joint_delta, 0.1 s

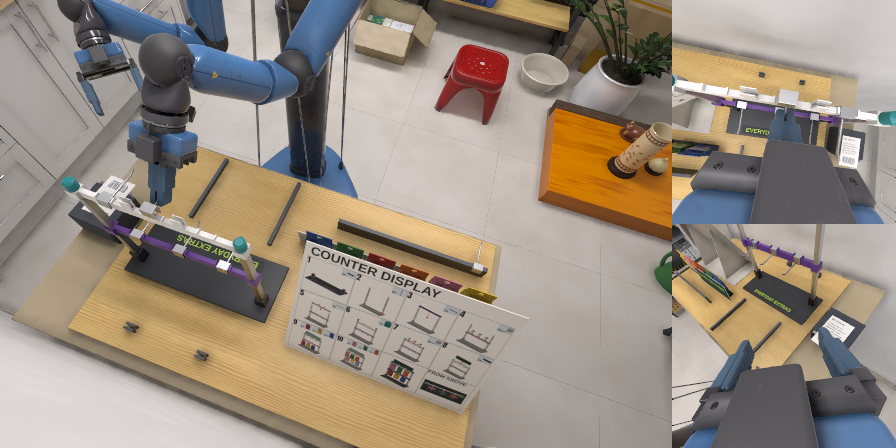R joints 48 -3 133 60 -108 -54, 416 -314 1112, 65 51 -56, 61 -79 0, 94. L joints -29 46 86 -11 -97 15, 686 -75 1199, 57 -10 -81, -17 -99 1, 3. Torso joints 762. Base. Camera 985 257 1763, -48 -4 -88, -18 98 5

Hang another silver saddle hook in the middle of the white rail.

L500497502499501497497 B500500500
